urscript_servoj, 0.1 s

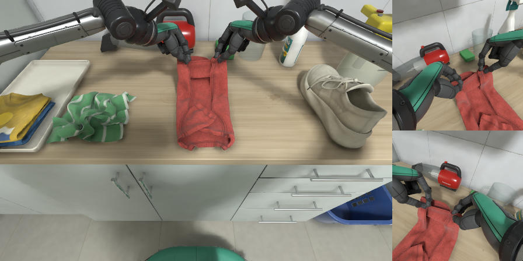R joints 81 44 -72 95 66 -49 54, 616 -69 995, 4 46 -89, 99 11 10, 0, tips 16 42 123, 24 55 125, 6 55 124, -10 43 56, -22 42 51. L joints 91 42 -86 97 65 -45 65, 604 30 995, 4 -46 -89, -99 11 -10, 0, tips 16 -45 122, 23 -53 124, 6 -55 124, -11 -43 56, -22 -42 51. Torso joints 248. Base. Head 0 46. Camera 132 0 1293, 60 0 -80, 0 -100 0
servoj([1.4203, 0.7748, -1.2631, 1.6547, 1.1503, -0.8622, 0.9380]) # right
rq_move(255) # right
set_thumb([0.016, 0.042, 0.123]) # right
set_index([0.024, 0.055, 0.125]) # right
set_middle([0.006, 0.055, 0.124]) # right
set_ring([-0.010, 0.043, 0.056]) # right
set_little([-0.022, 0.042, 0.051]) # right
servoj([1.5962, 0.7320, -1.4948, 1.6872, 1.1287, -0.7929, 1.1307]) # left
rq_move(255) # left
set_thumb([0.016, -0.045, 0.122]) # left
set_index([0.023, -0.053, 0.124]) # left
set_middle([0.006, -0.055, 0.124]) # left
set_ring([-0.011, -0.043, 0.056]) # left
set_little([-0.022, -0.042, 0.051]) # left
set_torso([0.248])
set_base([0.000, 0.000, 0.0000])
set_head([0.0011, 0.8013])

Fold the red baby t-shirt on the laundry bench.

servoj([1.4207, 0.7781, -1.2627, 1.6610, 1.1488, -0.8637, 0.9413]) # right
set_thumb([0.016, 0.046, 0.122]) # right
set_index([0.023, 0.052, 0.124]) # right
set_middle([0.006, 0.053, 0.123]) # right
set_little([-0.021, 0.042, 0.051]) # right
servoj([1.5977, 0.7340, -1.4937, 1.6913, 1.1286, -0.7949, 1.1322]) # left
rq_move(254) # left
set_thumb([0.017, -0.057, 0.117]) # left
set_index([0.022, -0.048, 0.121]) # left
set_middle([0.005, -0.048, 0.121]) # left
set_base([-0.002, 0.000, 0.0000])
